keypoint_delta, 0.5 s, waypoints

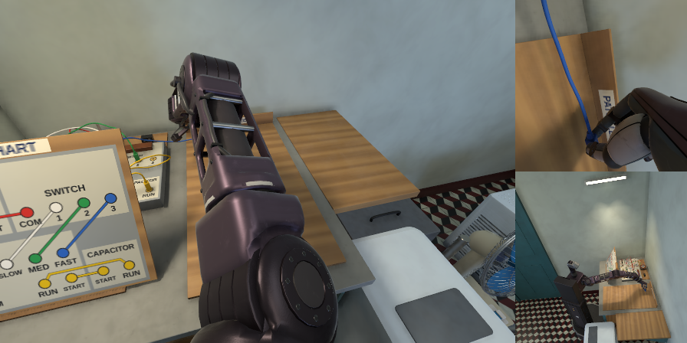R -134 436 681, 59 78 20, -32 0 95, 1, tips 12 30 104, 15 49 106, 6 37 54, -8 34 48, -18 33 44. Base. Head -80 42. Camera 483, 0 67 74, 100 0 0

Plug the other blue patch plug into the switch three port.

R533415513426542477429543468t503515495i501485494m500501499r500501499l500501499 B500500500
